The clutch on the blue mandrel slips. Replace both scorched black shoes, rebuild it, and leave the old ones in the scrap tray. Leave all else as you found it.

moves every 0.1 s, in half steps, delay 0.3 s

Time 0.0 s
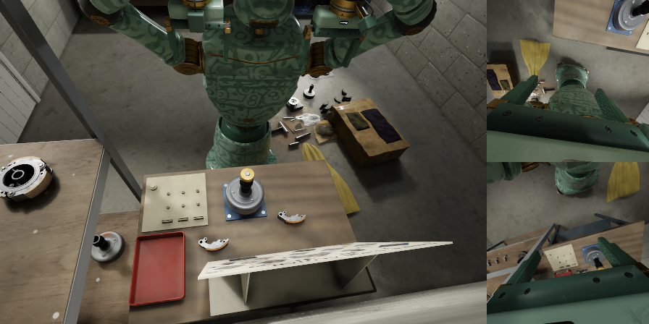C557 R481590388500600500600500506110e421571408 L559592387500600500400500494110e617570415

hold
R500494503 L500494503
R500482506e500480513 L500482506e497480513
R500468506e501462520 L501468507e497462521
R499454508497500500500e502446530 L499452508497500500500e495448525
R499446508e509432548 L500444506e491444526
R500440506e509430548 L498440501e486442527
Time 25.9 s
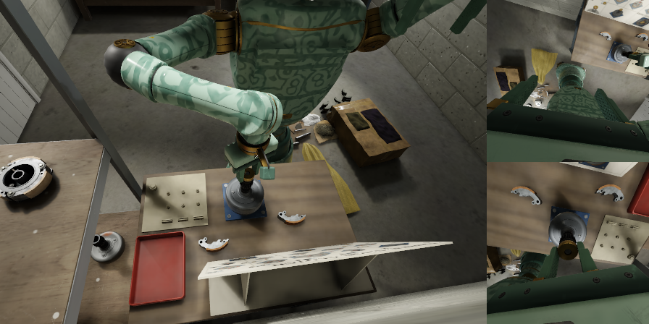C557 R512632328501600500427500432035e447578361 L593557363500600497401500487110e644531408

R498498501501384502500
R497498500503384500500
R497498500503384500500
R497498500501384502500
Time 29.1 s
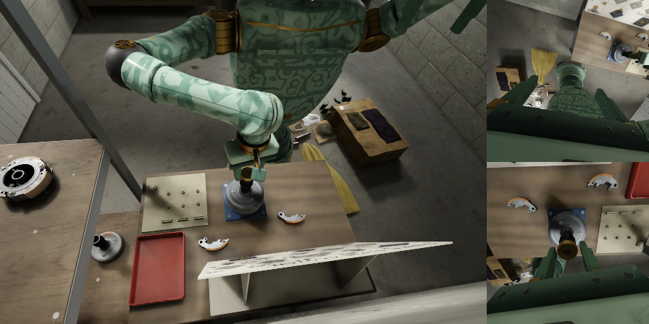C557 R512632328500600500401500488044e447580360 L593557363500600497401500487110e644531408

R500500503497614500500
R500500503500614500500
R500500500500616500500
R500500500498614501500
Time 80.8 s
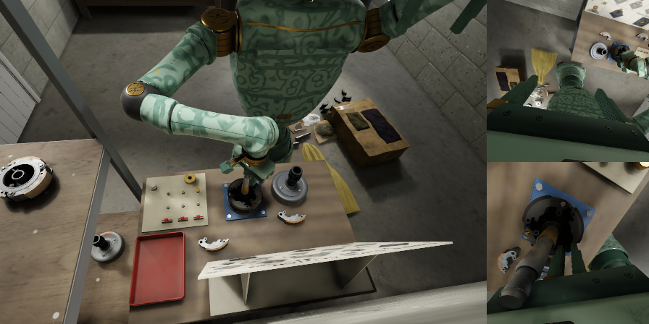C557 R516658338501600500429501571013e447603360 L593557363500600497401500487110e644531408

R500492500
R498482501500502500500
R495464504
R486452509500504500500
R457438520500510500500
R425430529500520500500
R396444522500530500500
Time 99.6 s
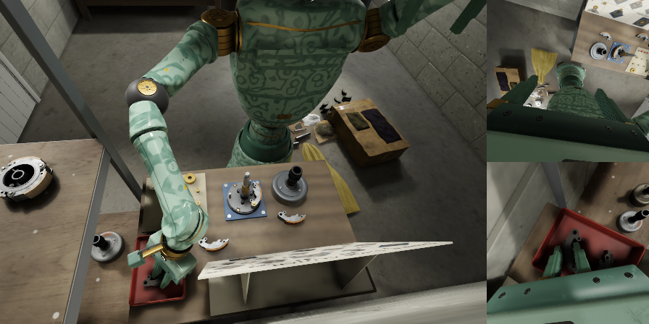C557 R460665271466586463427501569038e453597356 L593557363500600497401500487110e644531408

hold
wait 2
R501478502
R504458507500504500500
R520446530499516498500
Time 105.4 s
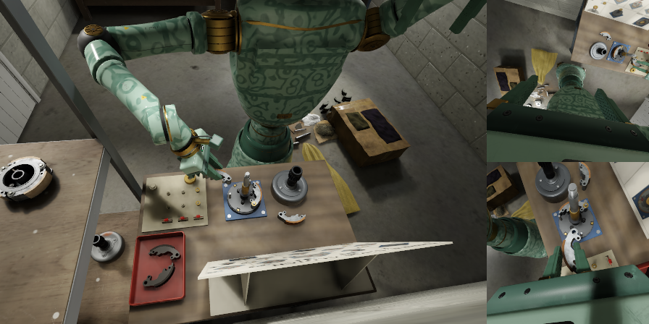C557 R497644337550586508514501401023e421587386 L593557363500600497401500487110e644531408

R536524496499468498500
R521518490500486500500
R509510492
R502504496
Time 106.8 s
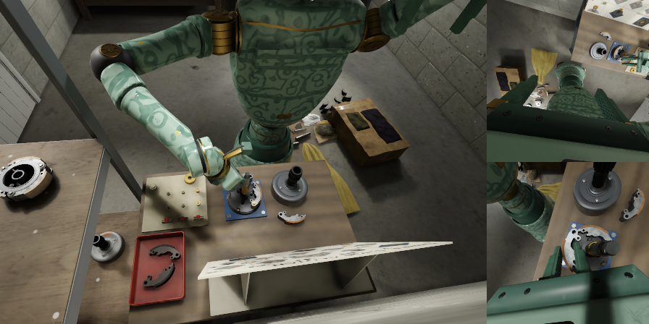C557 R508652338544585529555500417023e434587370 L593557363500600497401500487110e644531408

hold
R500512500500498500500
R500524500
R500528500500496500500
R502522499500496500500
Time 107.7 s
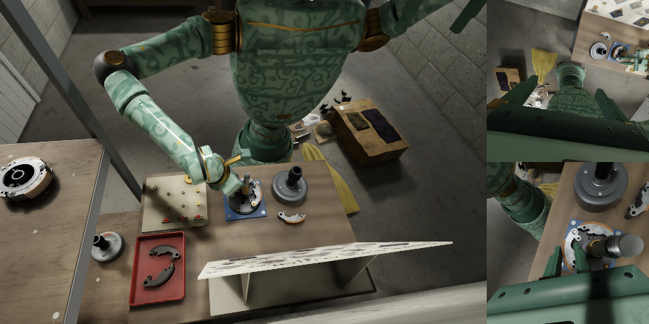C557 R508658337543585531558500419022e435590368 L593557364500600497401500487110e644531408

R502502499497500500500
R500498500
hold
hold
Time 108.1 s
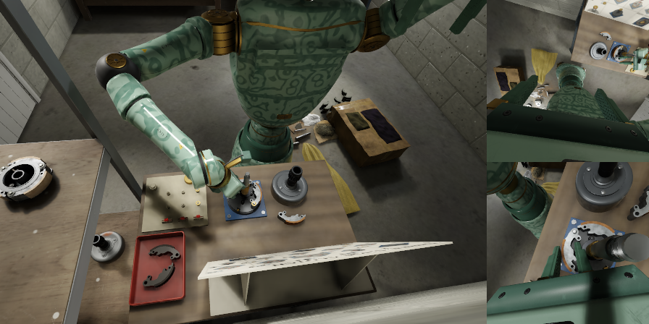C557 R509659337542585532560500420026e436590368 L593557363500600497401500487110e644531408

hold
hold
hold
R500500500496500498500
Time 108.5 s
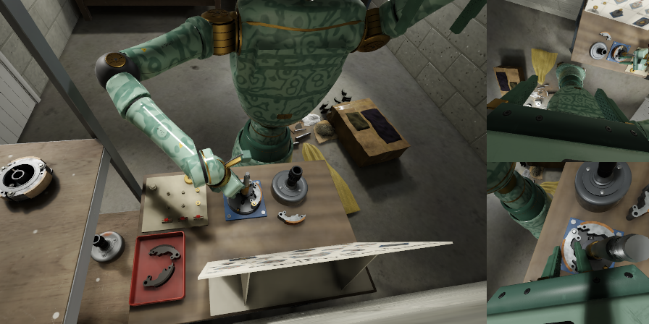C557 R509659337542585531560499420025e436590368 L593557363500600497401500487110e644531408

R500498500493500495500
R500494503492500494500
R500488503493500495500
R497476505
R495462509
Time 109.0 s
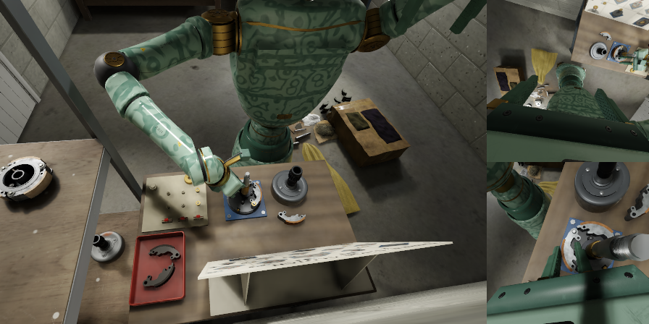C557 R509659337545585528560495420025e434591369 L593557363500600497401500487110e644531408

R496436517500502500500
R501412520500506500500e482460525
R519392513500512503500e494452515
R541390496501516504504
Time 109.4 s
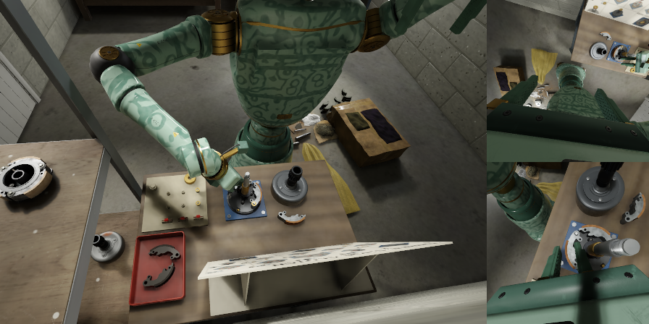C557 R508651339545585526559493420025e431588373 L593557363500600497401500487110e644531408

R569410471501522507500
R590442445501526507500
R604472428501526507500
R606496421500526506500e600482429
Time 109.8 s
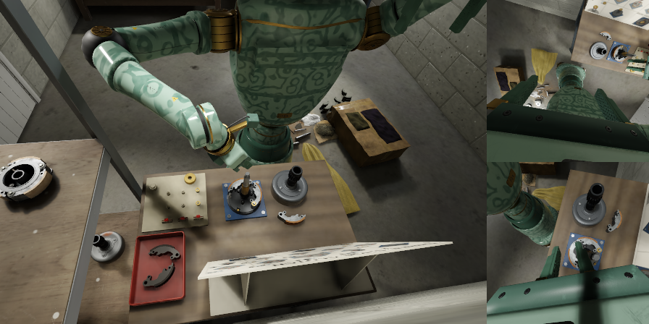C557 R515630338545587521550494414029e434578372 L593557364500600497401500487110e644531407

R603518421500526506500e603494437
R596538422500528506500e606506442
R580568430500526506500
R562594443500524506500
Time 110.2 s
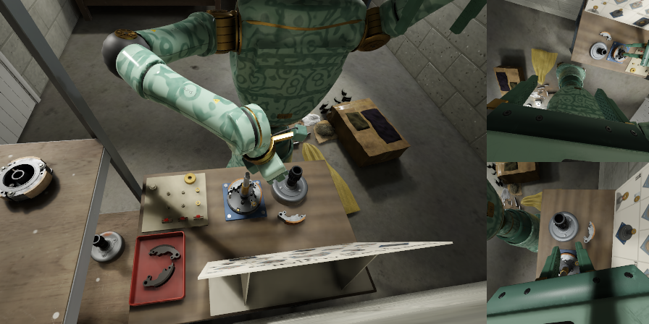C557 R536628323544589514534498406029e454574358 L593557363500600497401500487110e644531408

R533608465498520504500
R509606482498514504500
R495586497498508501500
R491562502
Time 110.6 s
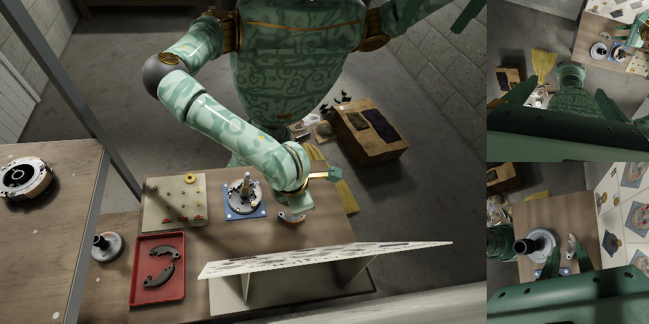C557 R550644312542591508518500402029e469582350 L593557363500600497401500487110e644531408

R491538502
R494522502500502500500
hold
hold
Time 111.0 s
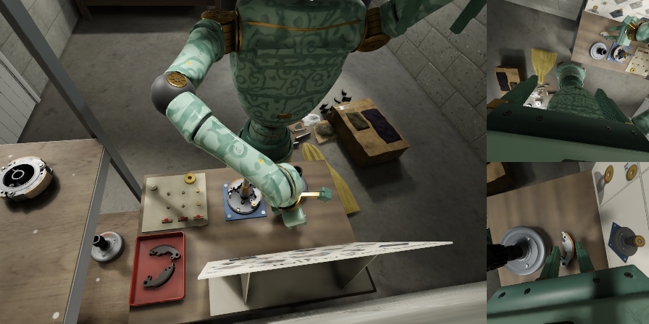C557 R549658311541591506514500401029e470589349 L593557363500600497401500487110e644531408

hold
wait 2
R500514500
R501526502
R501530502
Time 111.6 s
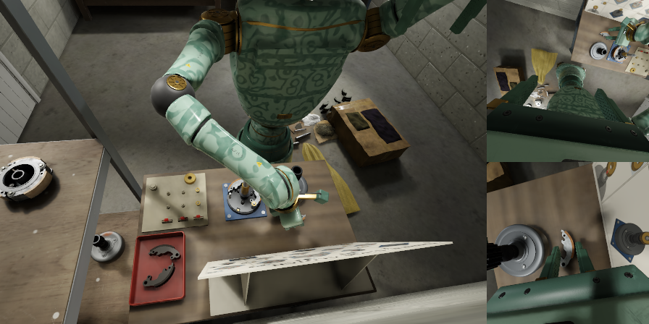C557 R548659311541591506514500401029e469590349 L593557363500600497401500487110e644531408

R500524500
R498518501
R498512501
hold
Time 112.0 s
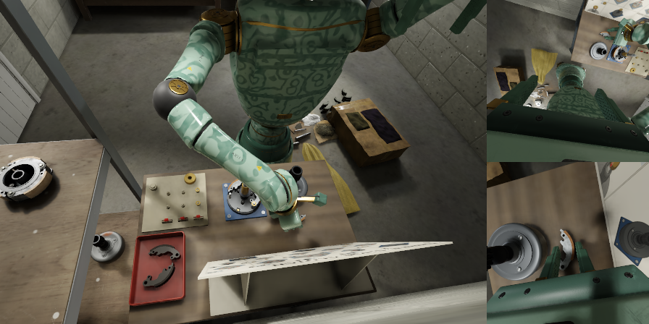C557 R548664311541591506514500401029e470593349 L593557363500600497401500487110e644531408

hold
R501500502500500500470
hold
hold
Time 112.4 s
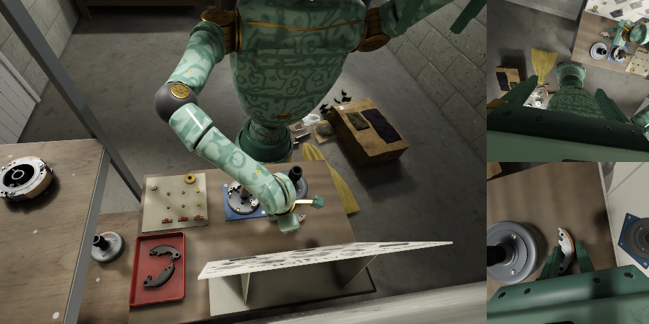C557 R548666311541591506513500401029e470594349 L593557363500600497401500487110e644531408

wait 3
R496476498
R491454492500504500500
R467434473498512501500
R440432456500520500500
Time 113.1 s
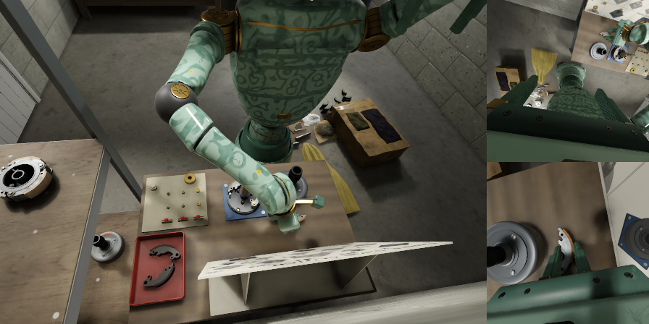C557 R548666311541591506514500401023e470593349 L593557363500600497401500487110e644531408

R410430452500530500500
R392436465500538500500e426458533
R382454497500544500500
R381472529500546500500
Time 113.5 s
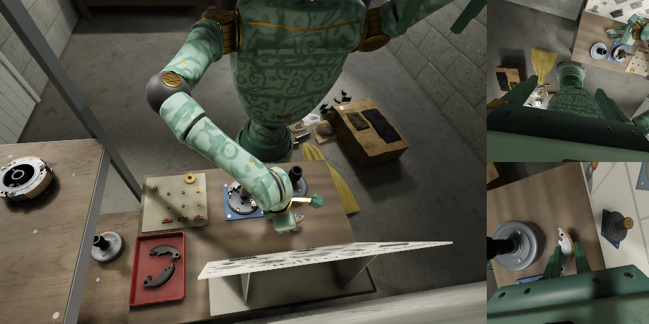C557 R540653305542591501503500400023e462586352 L593557363500600497401500487110e644531408

R393496559500544500500
R417516575500536500500
R456526569500522500500
R484526553503510500500
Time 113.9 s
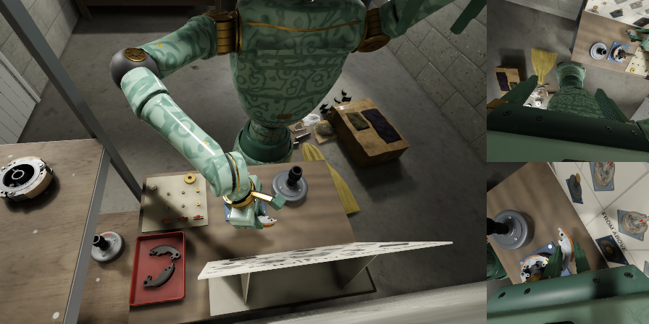C557 R516645305540591488472500404023e441581364 L593557363500600497401500487110e644531408

R500518531
R503512519
R502506509500500500500
R501502504
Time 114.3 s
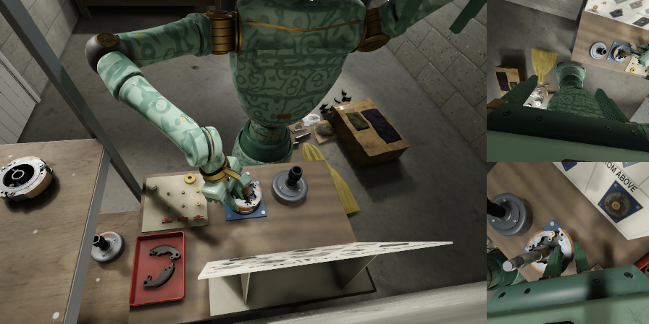C557 R507651317538591483459500409023e432583372 L593557363500600497401500487110e644531408

hold
hold
hold
R500502500499502498500
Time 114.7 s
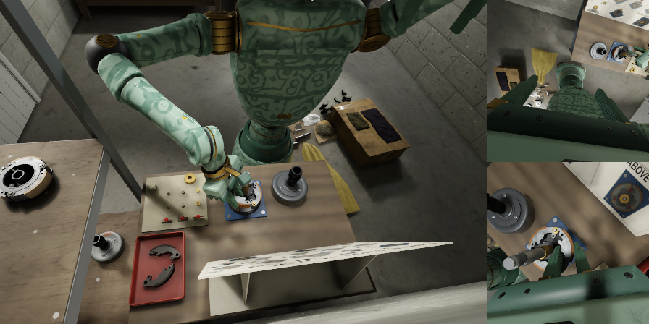C557 R507652319538591483459501409023e432583372 L593557363500600497401500487110e644531408

R500508500497502497500
R501510502
R501508502
hold
hold
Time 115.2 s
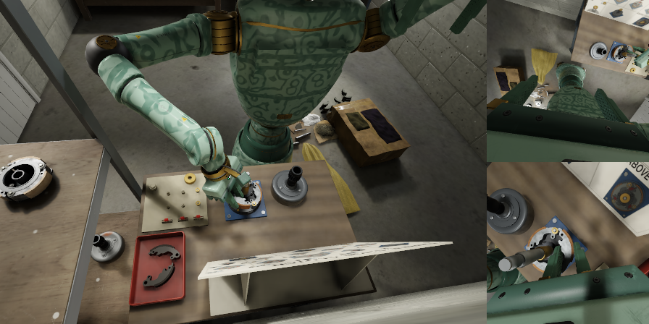C557 R507654319539590482458500409023e432584372 L593557363500600497401500487110e644531408

hold
R501510502
R501524502502498499500
R501528504
R501522504500496500500
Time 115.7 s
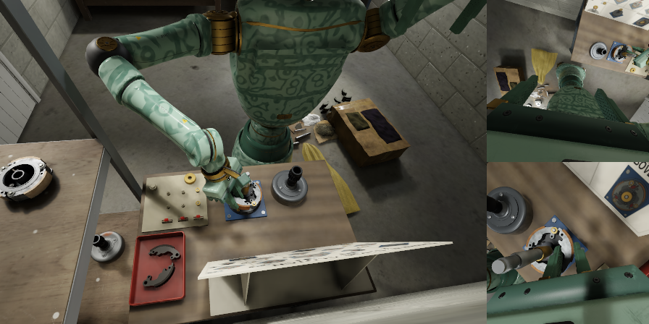C557 R507654319539590482458500409023e432585372 L593557363500600497401500487110e644531408

R503514503500494500500
R503506503500492500515e505496496
R503502503499494498503
R505502509
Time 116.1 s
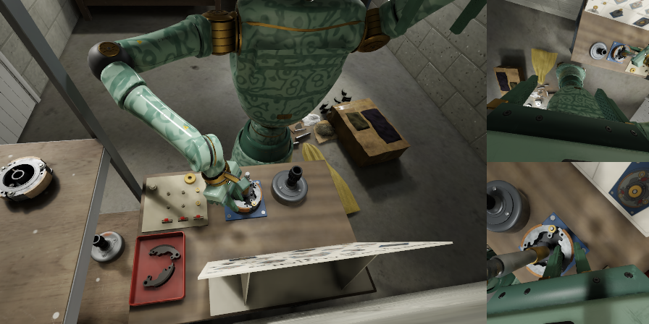C557 R508660319540590483460500408023e433587371 L593557363500600497401500487110e644531408

R502500509500500500500
hold
hold
hold
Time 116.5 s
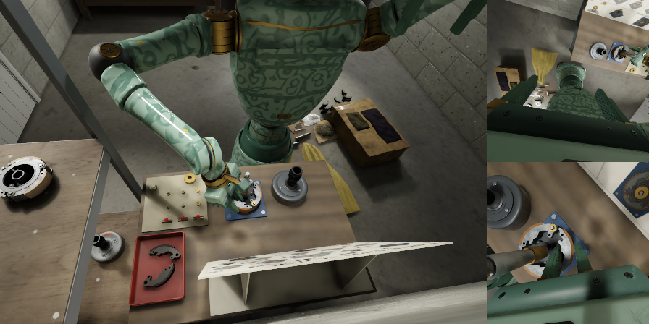C557 R508660319541590484463500407025e433586371 L593557363500600497401500487110e644531408

hold
hold
R501498502506500498500
R501498502510500497500
R501492502509500495500
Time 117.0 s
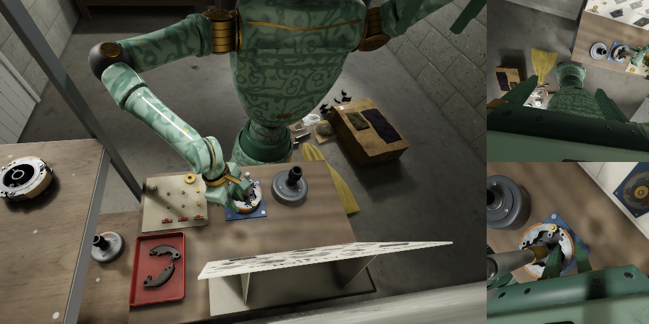C557 R508660319540590484463500407025e433586371 L593557363500600497401500487110e644531408

R500484500507500496500
R495470497504502499500
R486460493501510504500
R463464497504536515500
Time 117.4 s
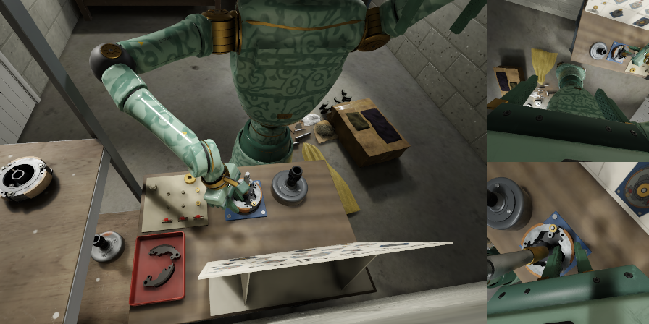C557 R508659319543590489463506407025e433586370 L593557363500600497401500487110e644531408

R440476506511564525495
R424498512516582528500
R416518515523592530500
R416536515526590528500
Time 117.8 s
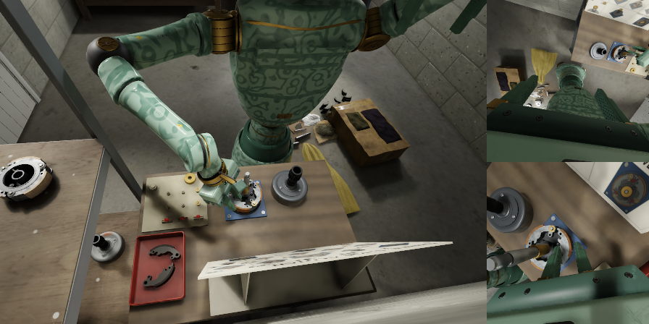C557 R503653318535593486448507415025e432582373 L593557363500600497401500487110e644531408

R423540515526584522500
R442536512523566515500
R458526509516546510500
R474518506511528507500
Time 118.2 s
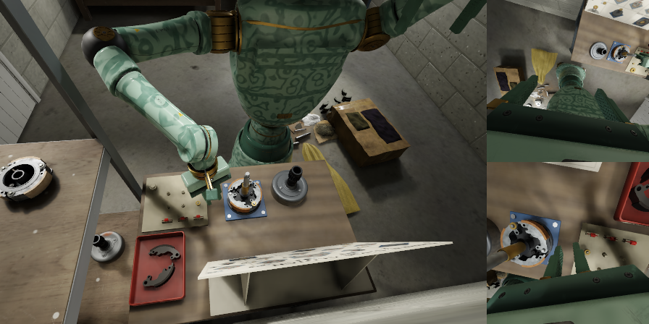C557 R486657321508599489407503463021e431581374 L593557363500600497401500487110e644531408

R485510504505516503500
R494504502
R498500501501502502500
hold
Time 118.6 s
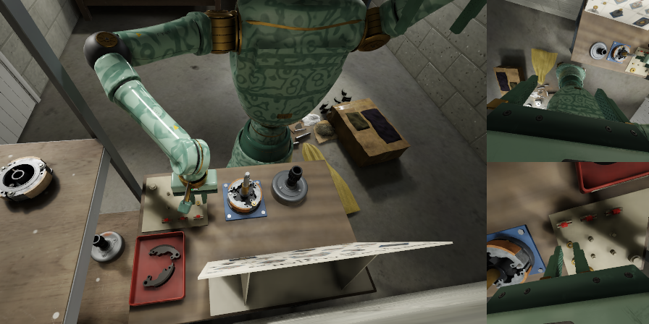C557 R479662322500600499400500493021e432582372 L593557363500600497401500487110e644531408

hold
hold
R500508500
R500514500
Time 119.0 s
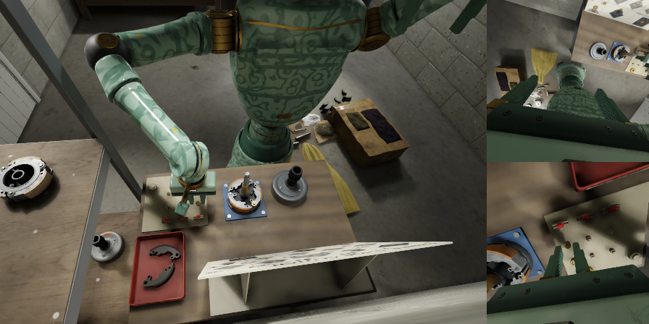C557 R478663323500600500400500495021e432582372 L593557363500600497401500487110e644531408

R500514500
R500510500
hold
hold
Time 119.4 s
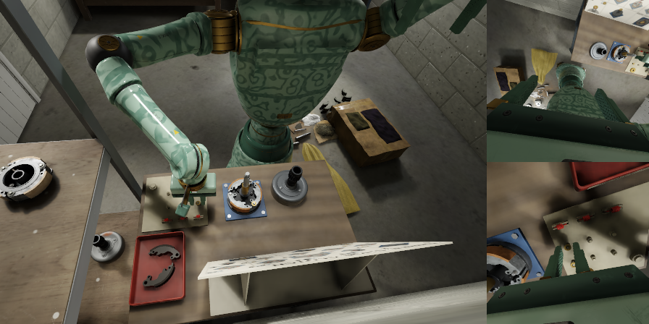C557 R478665322500600500400500495021e433583372 L593557363500600497401500487110e644531408

hold
R501498502500500500479
hold
hold
hold
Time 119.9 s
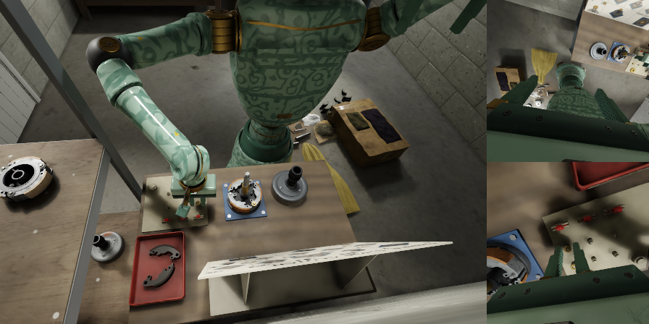C557 R478666322500600500400500495021e433583371 L593557363500600497401500487110e644531408

R500500500
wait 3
R500482503
R498464507499502498500
R490450529499508498500e468498537
R487446556500518500500e457502552
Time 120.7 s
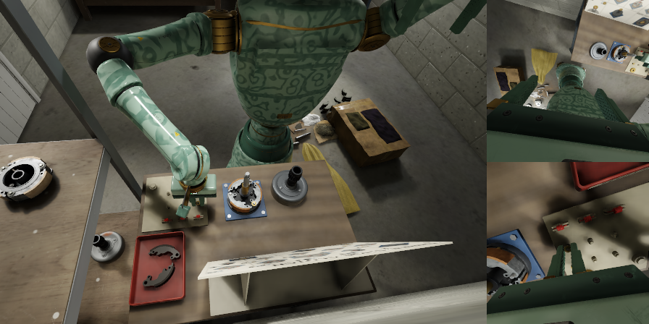C557 R478666322500600500400500495013e433583372 L593557363500600497401500487110e644531408

R513446578502534499500e466500544
R550450584502548499500
R583462577503554500500
R604474564501556502500
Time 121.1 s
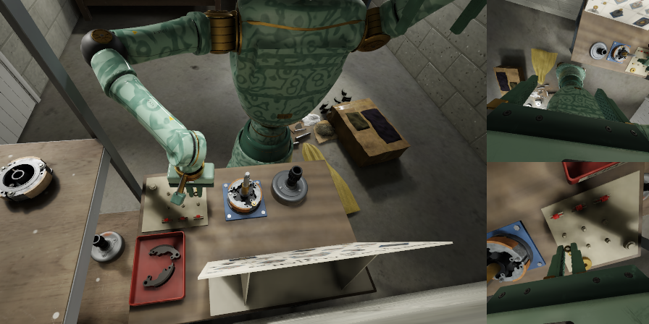C557 R477656330500600499400500504013e426583380 L593557363500600497401500487110e644531408

R615490547502558499500
R618502526500558497500
R604514493500550497500e580498425
R584524469500538497500e575506437
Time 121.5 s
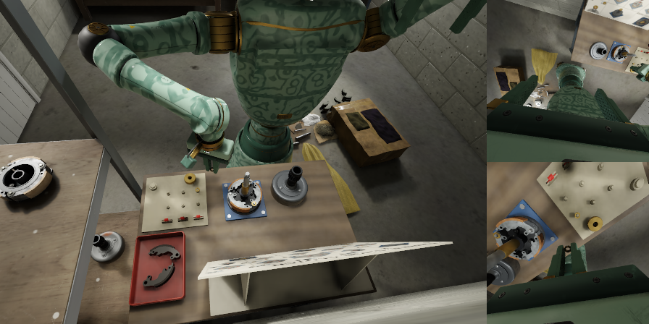C557 R494649345499600499409500541013e432580373 L593557363500600497401500487110e644531408

R555526459500526497500
R531522466499514498500
R513514476499506498500
R507508486
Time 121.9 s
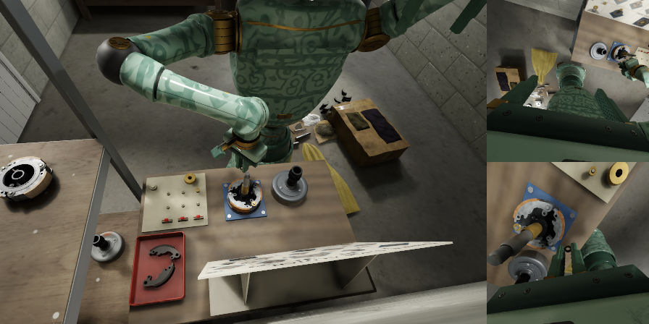C557 R513652343500600500426500568013e446581361 L593557363500600497401500487110e644531408

hold
hold
hold
hold
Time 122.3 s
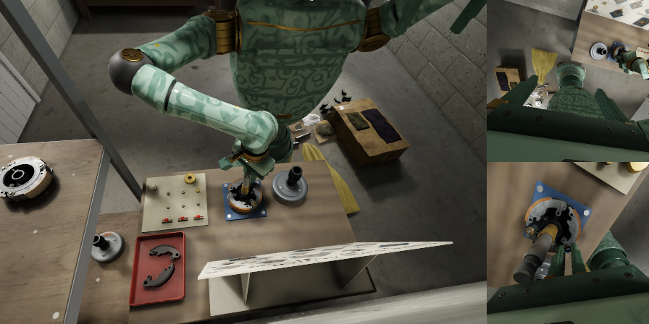C557 R516655338501600500429501571013e448583359 L593557363500600497401500487110e644531408

hold
R503506500
R504512502
R503514503
R501512502
R500510500
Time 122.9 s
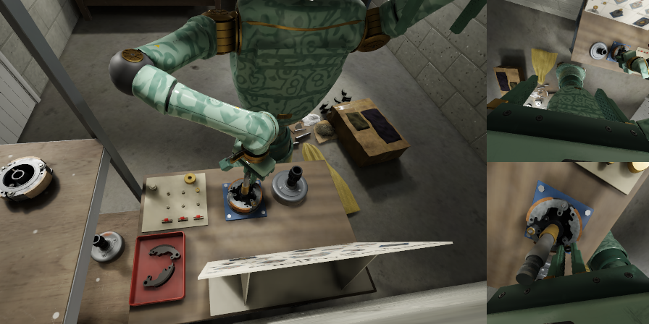C557 R517656338501600500430501571013e449583358 L593557363500600497401500487110e644531408

R500510500
hold
hold
hold
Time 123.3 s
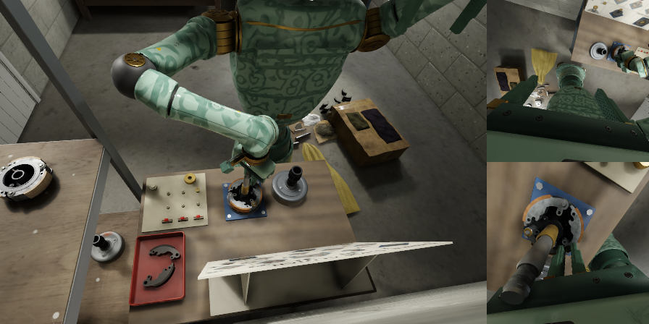C557 R517658338501600500429501571013e449584358 L593557363500600497401500487110e644531408

R501504502
R501500502
R501498502
R501496502
hold
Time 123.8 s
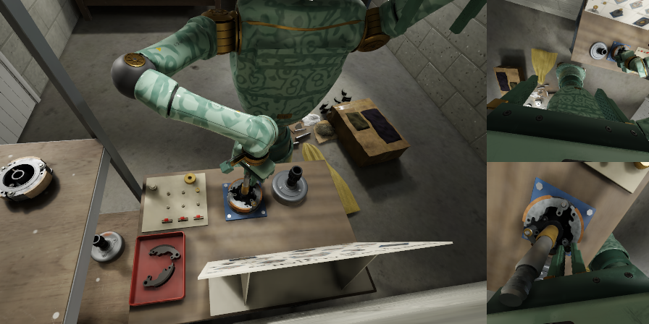C557 R517658338501600500430501571013e449584358 L593557363500600497401500487110e644531408

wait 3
R501498502500500500515
R501498502500500500508
hold
R500500500
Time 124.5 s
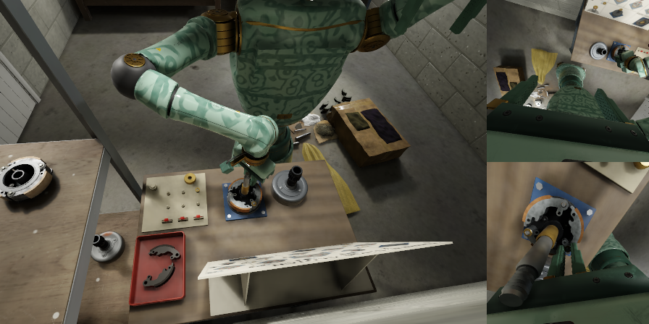C557 R517658338501600500430501571013e449584358 L593557363500600497401500487110e644531408

R498498501
R497484505
R490470513500494500500
R469470534500478500500
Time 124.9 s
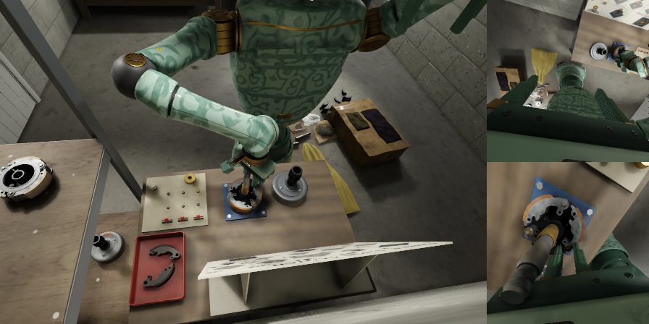C557 R517658338501600500429501571021e449584358 L593557363500600497401500487110e644531408

R443480550501462502500
R417494544501440502500
R398508525501422502500
R391524495501414502500
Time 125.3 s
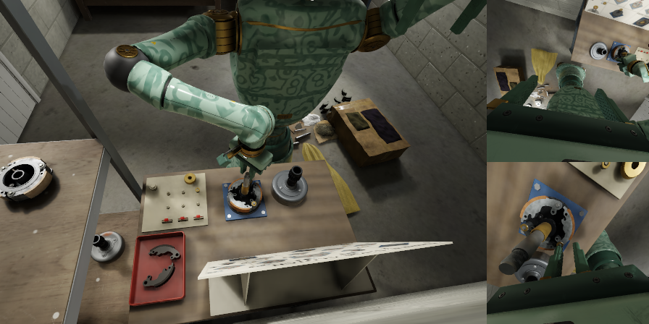C557 R511652344501600500420501560021e442581363 L593557363500600497401500487110e644531408

R395534468501414502500
R408536452501426502500
R426534450501440502500
R448526460501456502500
